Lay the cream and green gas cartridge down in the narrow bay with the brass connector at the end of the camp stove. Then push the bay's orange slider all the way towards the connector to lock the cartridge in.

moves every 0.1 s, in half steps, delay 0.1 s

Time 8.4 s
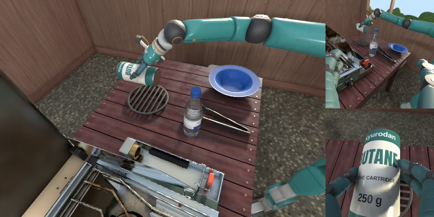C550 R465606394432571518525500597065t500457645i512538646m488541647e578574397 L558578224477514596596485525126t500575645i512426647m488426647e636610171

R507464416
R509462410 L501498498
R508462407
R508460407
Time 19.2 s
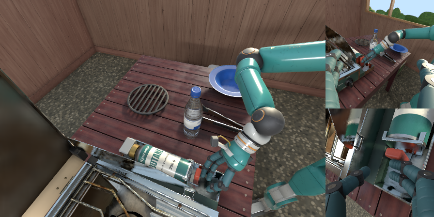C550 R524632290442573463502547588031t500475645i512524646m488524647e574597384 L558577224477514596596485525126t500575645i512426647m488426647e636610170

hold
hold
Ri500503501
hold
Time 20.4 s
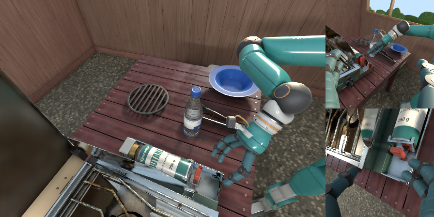C550 R533613294442572463502547588082t500452646i512555646m488547647e573588387 L558577224477514596596485525126t500575645i512426647m488426647e636610170

R517462510e497468508
R508482506i500497500
hold
hold
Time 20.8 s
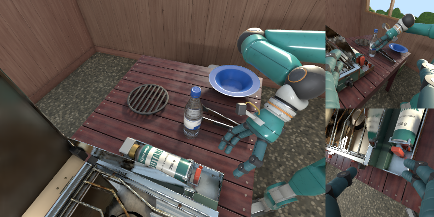C550 R536606295442573463502547588080t500451646i512549647m488548647e573581389 L558577224477514596596485525126t500575645i512426647m488426647e635610170

hold
hold
hold
hold
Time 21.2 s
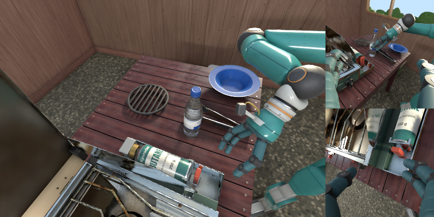C550 R536606295442573463502547588080t500451646i512548647m488548647e573581389 L558577224477514596596485525126t500575645i512426647m488426647e635610170

hold
hold
hold
hold
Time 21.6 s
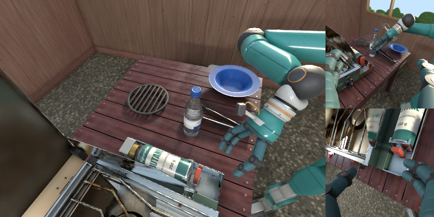C550 R536606295442573463502547588080t500451646i512548647m488548647e573581389 L558577224477514596596485525126t500575645i512426647m488426647e635610170

hold
hold
hold
hold
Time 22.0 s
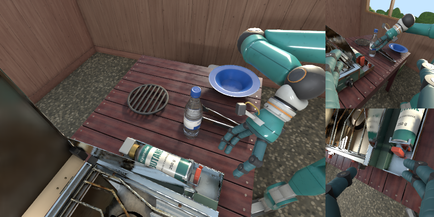C550 R536606295442573463502547588080t500451646i512548647m488548647e573581389 L558577224477514596596485525126t500575645i512426647m488426647e635610170

R500498500
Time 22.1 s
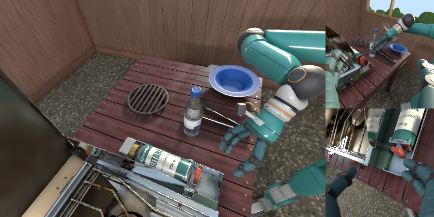C550 R536606295442573463502547588080t500451646i512548647m488548647e573581389 L558577224477514596596485525126t500575645i512426647m488426647e635610170

done
